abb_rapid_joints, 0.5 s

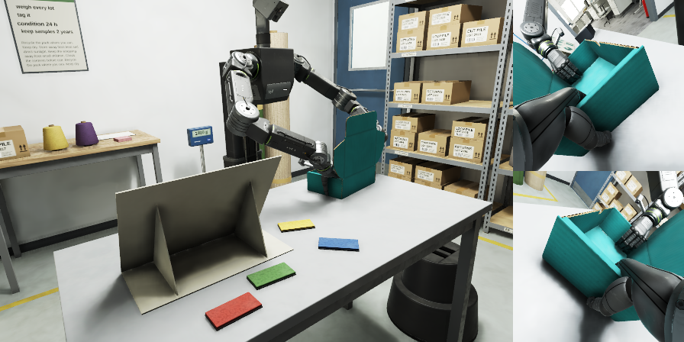R joints 44 44 -80 85 91 -39 -58, 440 -145 814, 0 -2 -100, 14 99 -2, 7, tips 14 28 104, 17 47 104, 4 50 104, -11 46 101, -23 48 92. L joints 52 26 -83 61 107 -54 -86, 481 84 815, 0 -2 -100, 22 98 -2, 27, tips 13 -20 104, 18 -60 105, 4 -60 105, -11 -58 102, -24 -58 92. Torso joints 842. Base. Camera 959 -1264 1281, -59 75 -29, 80 60 -5
T_ROB_R: MoveAbsJ [43.6,44.1,-80.3,84.6,90.9,-39.4,-58.1], vmax, fine, tool0;
T_ROB_R: g_MoveTo 7.4;
T_ROB_R: Set_thumb [14.2,28.4,104.0];
T_ROB_R: Set_index [17.3,47.2,103.9];
T_ROB_R: Set_middle [3.8,49.6,104.1];
T_ROB_R: Set_ring [-10.5,46.3,101.5];
T_ROB_R: Set_little [-23.4,47.9,92.0];
T_ROB_L: MoveAbsJ [51.6,26.4,-83.3,61.4,106.6,-54.2,-86.4], vmax, fine, tool0;
T_ROB_L: g_MoveTo 26.8;
T_ROB_L: Set_thumb [13.0,-20.5,104.2];
T_ROB_L: Set_index [17.6,-59.9,105.2];
T_ROB_L: Set_middle [3.6,-59.9,105.0];
T_ROB_L: Set_ring [-10.8,-58.2,102.0];
T_ROB_L: Set_little [-23.7,-57.6,92.0];
Set_torso [841.7];
Set_base [0.0,0.0,0.0];

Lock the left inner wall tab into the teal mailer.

T_ROB_R: MoveAbsJ [43.1,43.7,-80.1,83.2,91.7,-39.2,-59.5], vmax, fine, tool0;
T_ROB_R: g_MoveTo 0.0;
T_ROB_R: Set_thumb [17.2,59.4,88.8];
T_ROB_R: Set_index [16.4,33.3,97.8];
T_ROB_R: Set_middle [3.8,43.5,101.4];
T_ROB_R: Set_ring [-9.7,42.0,100.8];
T_ROB_R: Set_little [-23.3,45.5,90.8];
T_ROB_L: MoveAbsJ [51.5,26.3,-83.0,60.5,106.8,-54.7,-87.1], vmax, fine, tool0;
T_ROB_L: g_MoveTo 4.9;
T_ROB_L: Set_thumb [16.2,-51.0,91.7];
T_ROB_L: Set_index [16.7,-42.1,99.9];
T_ROB_L: Set_middle [3.5,-51.2,102.4];
T_ROB_L: Set_ring [-9.7,-52.8,100.9];
T_ROB_L: Set_little [-22.6,-56.6,92.0];
